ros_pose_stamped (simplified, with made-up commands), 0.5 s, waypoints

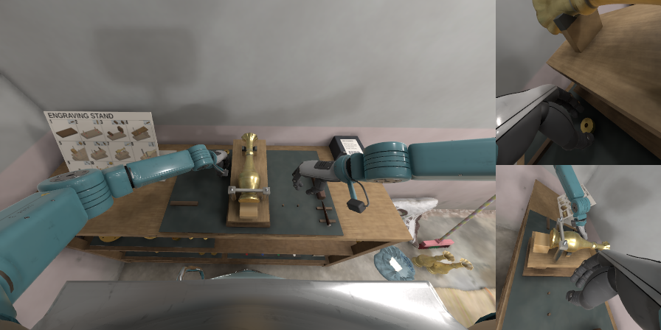R 365 -172 202, 0 1 -100, 66 75 1, 16, tips 16 31 124, 24 62 125, 7 62 125. L 549 112 46, 0 0 -100, -96 27 0, 43, tips 15 -18 125, 24 -76 126, 6 -76 126. Base. Head 0 52. Camera 112 0 643, 61 0 -79, 0 -100 0
right_pose: {position: {x: 0.3650, y: -0.1724, z: 0.2024}, orientation: {x: 0.351, y: 0.936, z: 0.003, w: 0.001}}
right_gripper: {position: 0.0159}
right_thumb: {thumb_x: 0.0156, thumb_y: 0.0312, thumb_z: 0.1243}
right_index: {index_x: 0.0241, index_y: 0.0621, index_z: 0.1252}
right_middle: {middle_x: 0.0069, middle_y: 0.0621, middle_z: 0.1254}
left_pose: {position: {x: 0.5494, y: 0.1122, z: 0.0462}, orientation: {x: 0.604, y: -0.797, z: 0.000, w: 0.003}}
left_gripper: {position: 0.0429}
left_thumb: {thumb_x: 0.0152, thumb_y: -0.0180, thumb_z: 0.1247}
left_index: {index_x: 0.0238, index_y: -0.0757, index_z: 0.1257}
left_middle: {middle_x: 0.0061, middle_y: -0.0760, middle_z: 0.1255}
base: {forward: 0.0000, left: 0.0000, turn_left: 0.000}
head: {pan: -0.001, tilt: 0.909}

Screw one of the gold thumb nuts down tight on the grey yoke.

right_pose: {position: {x: 0.3645, y: -0.1715, z: 0.2021}, orientation: {x: 0.351, y: 0.936, z: 0.003, w: 0.001}}
right_gripper: {position: 0.0163}
right_thumb: {thumb_x: 0.0155, thumb_y: 0.0305, thumb_z: 0.1243}
right_index: {index_x: 0.0241, index_y: 0.0623, index_z: 0.1252}
right_middle: {middle_x: 0.0069, middle_y: 0.0621, middle_z: 0.1253}
left_pose: {position: {x: 0.5494, y: 0.1142, z: 0.0282}, orientation: {x: 0.604, y: -0.797, z: -0.003, w: -0.001}}
left_gripper: {position: 0.0406}
left_thumb: {thumb_x: 0.0152, thumb_y: -0.0213, thumb_z: 0.1247}
left_index: {index_x: 0.0238, index_y: -0.0728, index_z: 0.1257}
left_middle: {middle_x: 0.0060, middle_y: -0.0736, middle_z: 0.1255}
base: {forward: -0.0004, left: 0.0001, turn_left: -0.001}
